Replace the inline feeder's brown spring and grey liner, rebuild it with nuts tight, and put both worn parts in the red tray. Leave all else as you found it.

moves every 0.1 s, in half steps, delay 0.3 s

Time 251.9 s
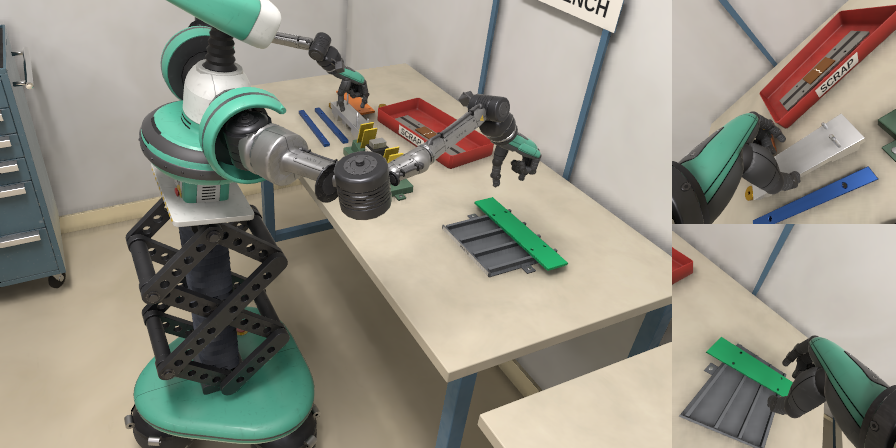C536 R602679547500600500592500540034t515513625i515580625m506544574r490540566l479539560e516644482 L518705694500600500409500459034t515487625i515420625m506456574r490460566l479460560e412650704

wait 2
Lt500503500i501496500m500500504
Lt500510501i503487501m499496522
Lt500519500i505483501m499475543
Lt500521498i506480498m500451543
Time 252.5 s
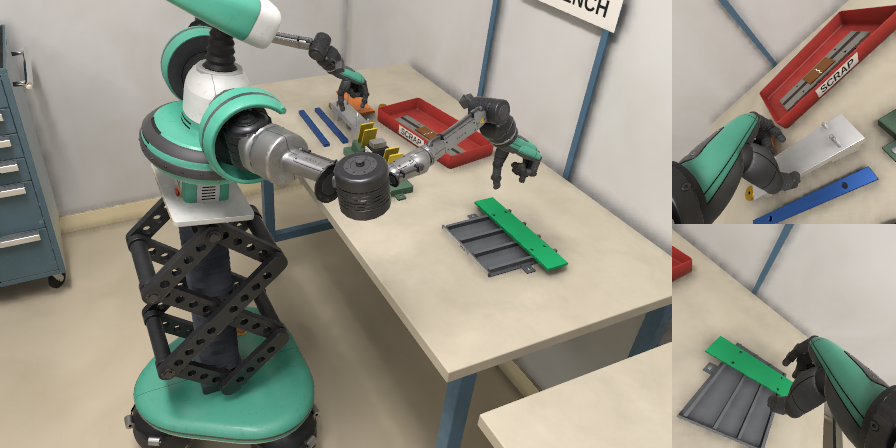C536 R602680547500600500592500540034t515513625i515580625m506544574r490540566l479539560e516644481 L518705694500600500409500459034t515487625i515420625m506456574r490460566l479460560e412650704

Lt500515498i506487498m501450528
Lm501461508
Lm501480501
hold
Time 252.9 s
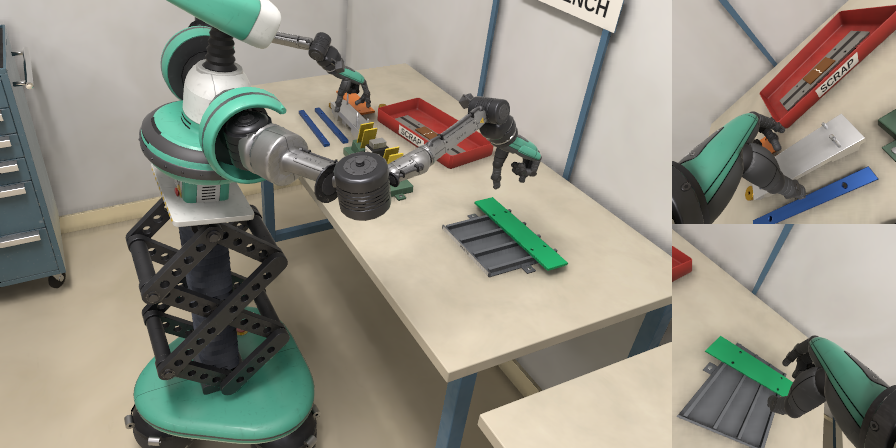C536 R602680547500600500592500540034t515513625i515580625m506544574r490540566l479539560e516644481 L518705694500600500409500459081t515507624i521399625m505423622r490460566l479460560e412650704

hold
hold
L500504500t500492501i500505501m500502500
L500510500498500501500t500487501i500511501m500508500
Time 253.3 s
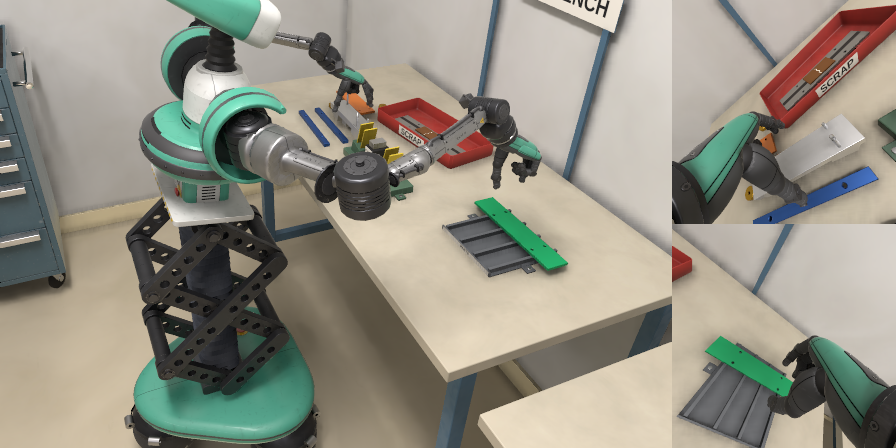C536 R602680547500600500592500540034t515513625i515580625m506544574r490540566l479539560e516644481 L518705694500600500409500459096t515512623i524394624m506394625r490460566l479460560e412650704

L500514500t500485501i500514501m500512500
L500514500t500488500i500511500m500512500
L500514500t500494500i500504500m500512500
L497516499t500496500i500504500m500505500
L498522501i500503500m500505500
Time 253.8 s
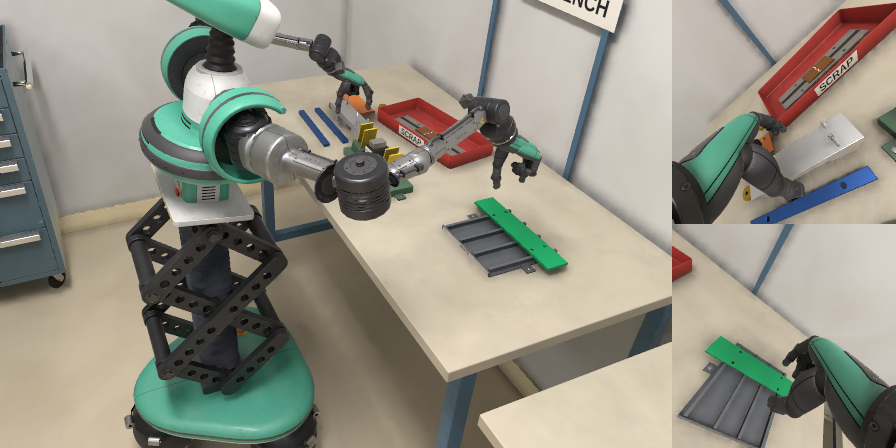C536 R602680547500600500592500540034t515513625i515580625m506544574r490540566l479539560e516644481 L518707694500600499409500460081t515500624i524406626m506402625r490460566l479460560e413650704

L500526500t500495500i500501500m500500499
L500522500t500499500i500501500m500502500
L500512500t500501500i500501500
hold
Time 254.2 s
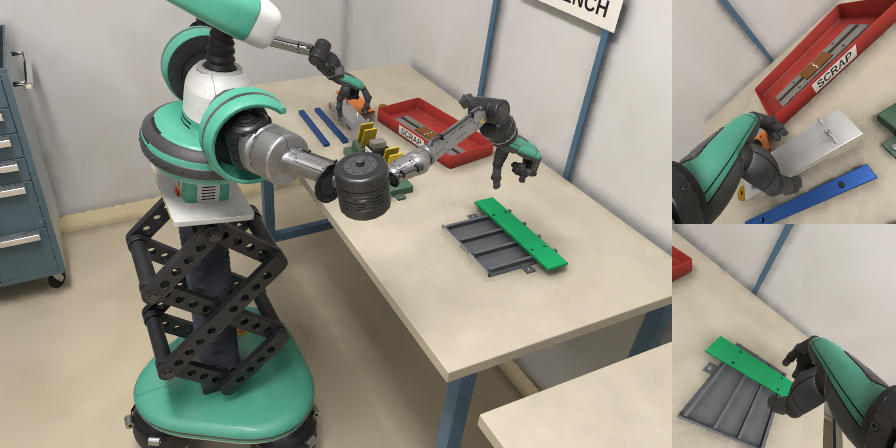C536 R602680547500600500592500540034t515513625i515580625m506544574r490540566l479539560e516644481 L518711694500600500409500460066t515493624i524412626m506412625r490460566l479460560e413651704

hold
L499500498
hold
Lt500497500i500502500m500503500
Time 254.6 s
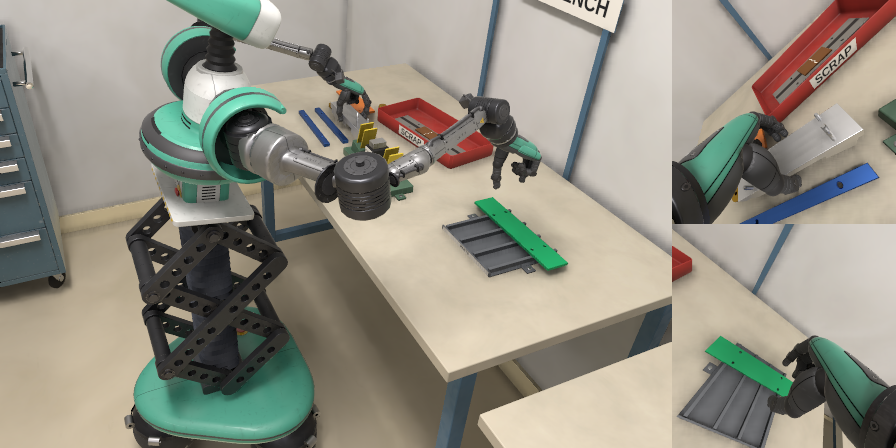C536 R602680547500600500592500540034t515513625i515580625m506544574r490540566l479539560e516644481 L518714694500600500409500459064t515493624i524413626m506413625r490460566l479460560e413652704

Lt500495500i500504500m500505500
Lt500495500i500504500m500505500
Lt500495500i500504500m500505500
Lt500496500i500505500m500505500
Lt500496500i500505500m500505500
Lt500501500i500505500m500505500
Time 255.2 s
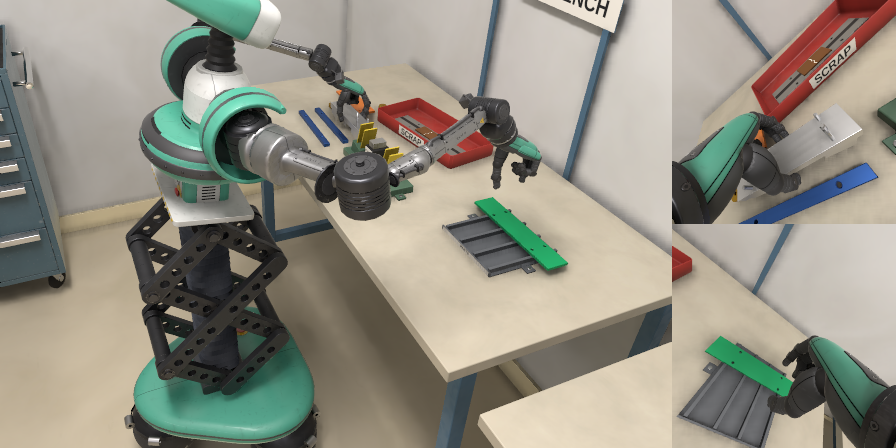C536 R602680547500600500592500540034t515513625i515580625m506544574r490540566l479539560e516644481 L518714694500600499409500459056t515489624i524417626m506418625r490460566l479460560e413652704

Li500505500m500500499
Lt500492499i500504499m500504498
Lt502473495i499511498m500512497r500500497l500500498
Lt504459488i498520495m499520494
Lt504456485i498523494m499522493r500500497l501500497
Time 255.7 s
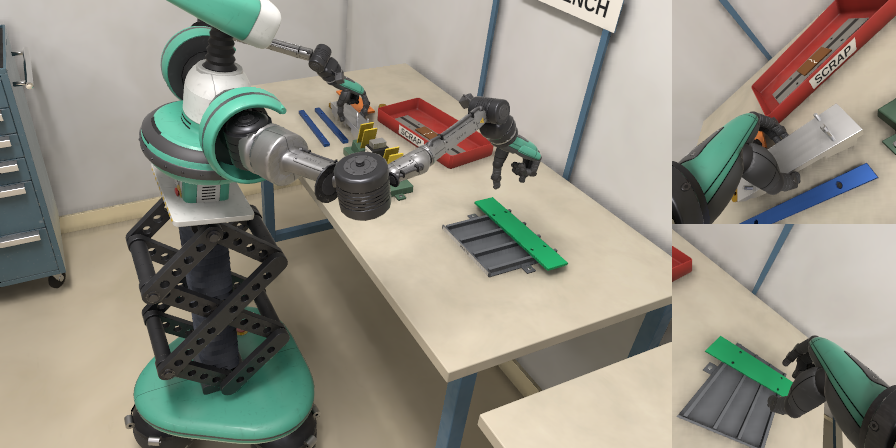C536 R602680547500600500592500540034t515513625i515580625m506544574r490540566l479539560e516644481 L518714694500600500409500460050t515488624i524423626m506422625r490460566l479460560e413652704

Lt504455484i498524493m499523492r500500497
Li498524494r500500497l501499498
Lm499523492r500500497l501500498
Lr500500497l500500498
hold
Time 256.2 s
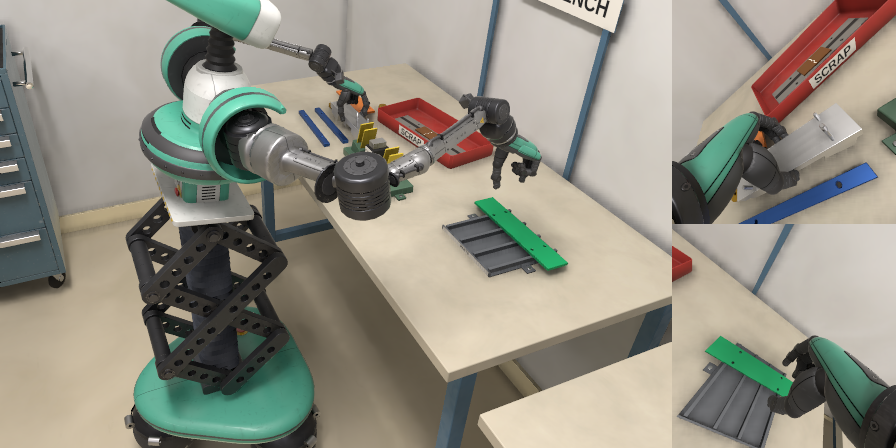C536 R602680547500600500592500540034t515513625i515580625m506544574r490540566l479539560e516644481 L518714694500600499409500460045t515484624i524424625m506424625r490460563l479460557e413652704

L500496500r500499497l500500498
L500486500
L500470500l500499498
L501450497
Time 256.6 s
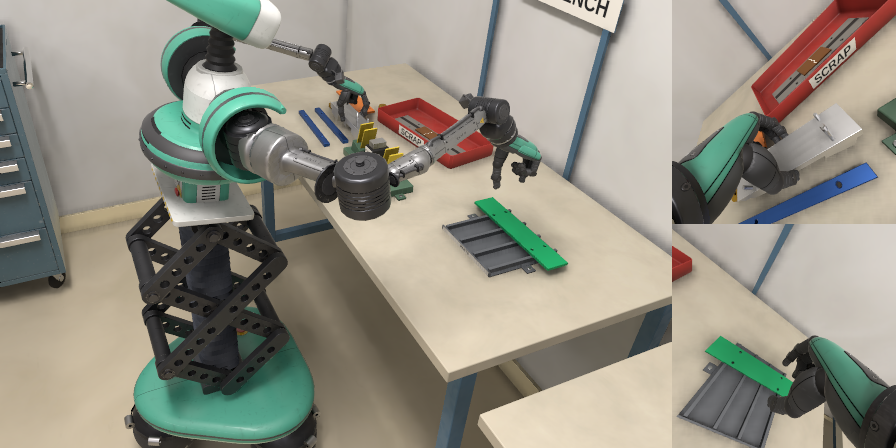C536 R602680547500600500592500540034t515513625i515580625m506544574r490540566l479539560e516644481 L518714694500600499409499459045t515484624i524424625m506424625r490460559l479460554e413652704

L502432493r499499499
L504410475
L510398458l500499499e520474501
L517402436r500499499e534468500
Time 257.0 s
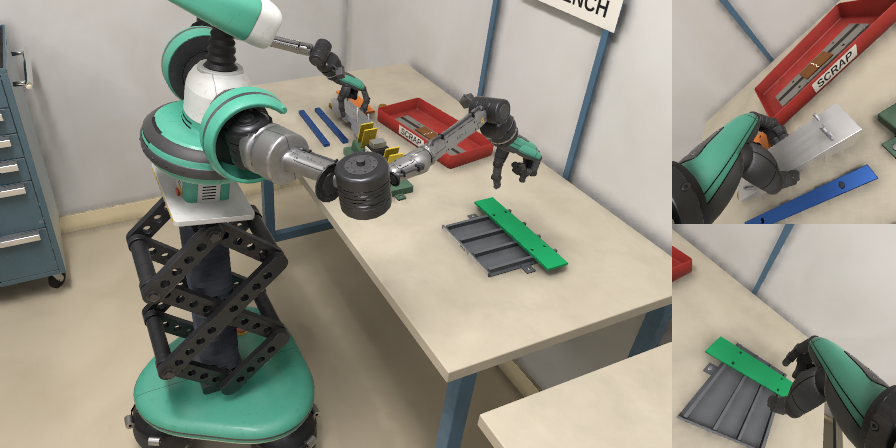C536 R602680547500600500592500540034t515513625i515580625m506544574r490540566l479539560e516644481 L518709694500600499409499459045t515484624i524424625m506424625r490459557l478459552e413651704

L519414423
L521424411
L520438405
L525444401
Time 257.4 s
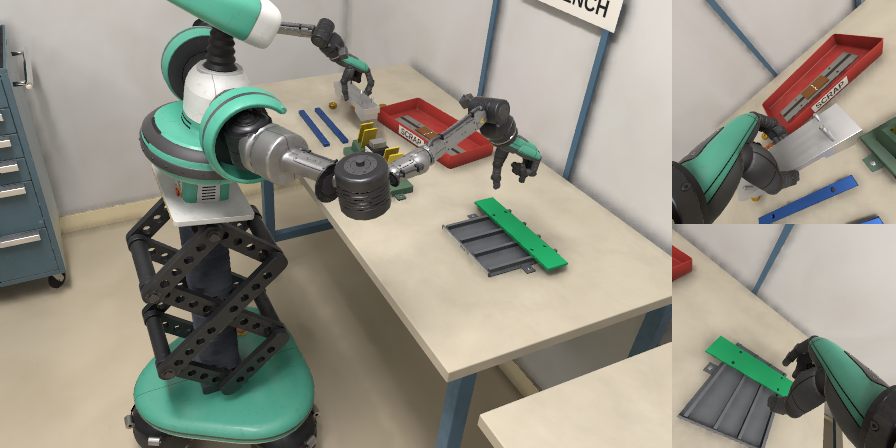C536 R602680547500600500592500540034t515513625i515580625m506544574r490540566l479539560e516644481 L521691685500600499409500459045t515484624i524424625m506424625r490458556l478458551e416647705

L527452399e582470480
L526458397502502499500e586468473
L525464395e588470466
L525468395e585472460
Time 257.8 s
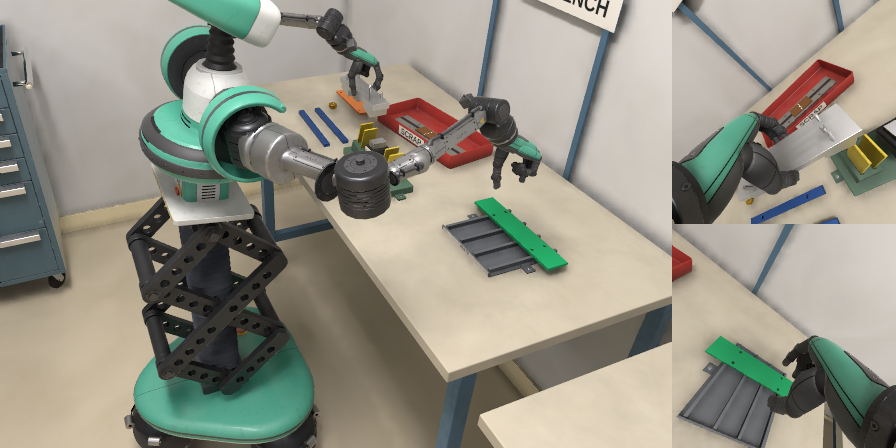C536 R602680547500600500592500540034t515513625i515580625m506544574r490540566l479539560e516644481 L526679665500600499409500459045t515484624i524424625m506424625r490457556l478458551e430642703

L525476393e586472451
L525486393e583476446
L525498395e580484441
L520518410e567494445
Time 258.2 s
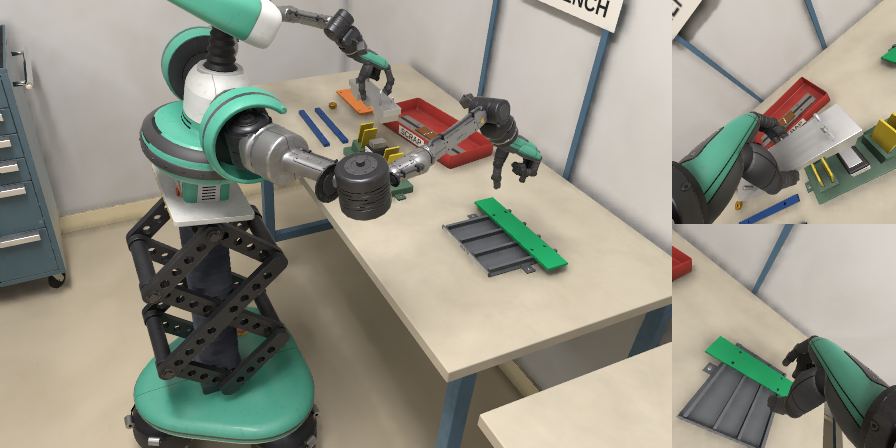C536 R602680547500600500592500540034t515513625i515580625m506544574r490540566l479539560e516644481 L531674644500600500408500460045t515484624i524424625m506424625r490457556l478458551e448636697

L512536429e551506458
L506538464e525510480
L499534492
L496522506
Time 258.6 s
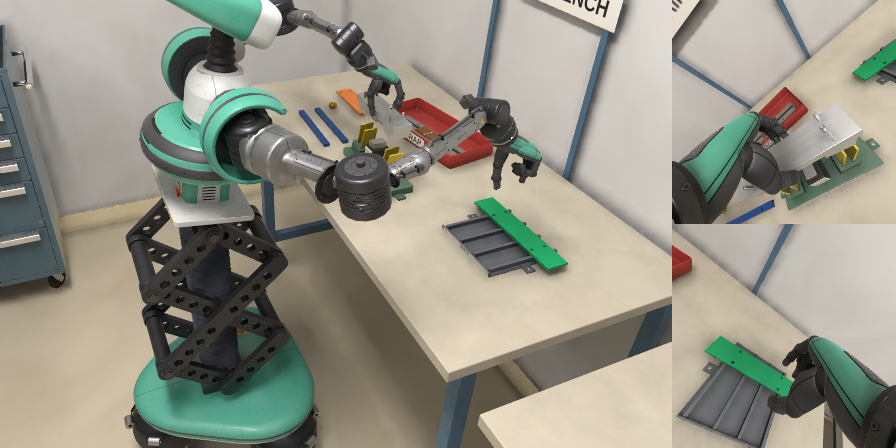C536 R602680547500600500592500540034t515513625i515580625m506544574r490540566l479539560e516644482 L537677624500600500408500460045t515484624i524424625m506424625r490457556l478458551e464633685

L496510506
L497498503
L498494501
hold
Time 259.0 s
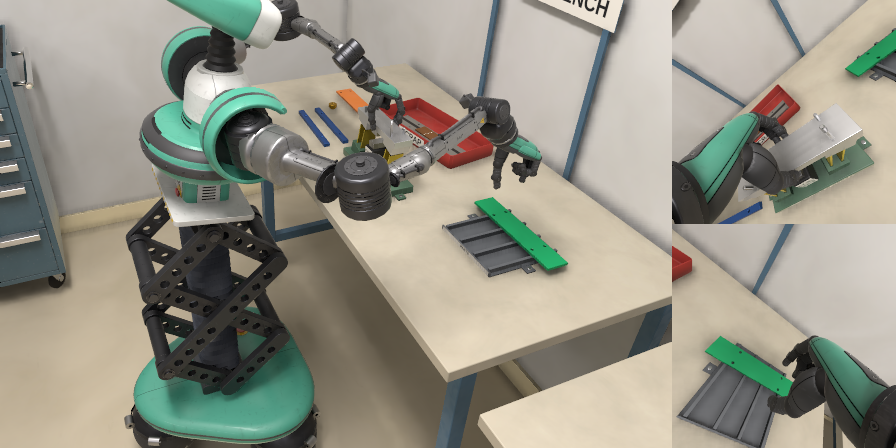C536 R602680547500600500592500540034t515513625i515580625m506544574r490540566l479539560e516644481 L537684621500600500408500460045t515484624i524424625m506424625r490457556l478458551e467636683

hold
hold
hold
hold
L497492499
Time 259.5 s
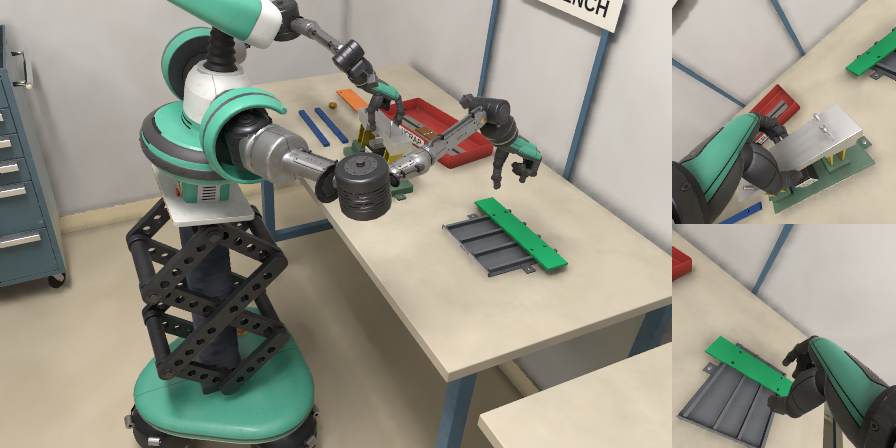C536 R602680547500600500592500540034t515513625i515580625m506544574r490540566l479539560e516644481 L537684621500600500408500460045t515484624i524424625m506424625r490457556l478458551e467637683

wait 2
L497494499500498500500
L497496499
L497500499500498500500
L498502501500498500500
L498504501
L497502503
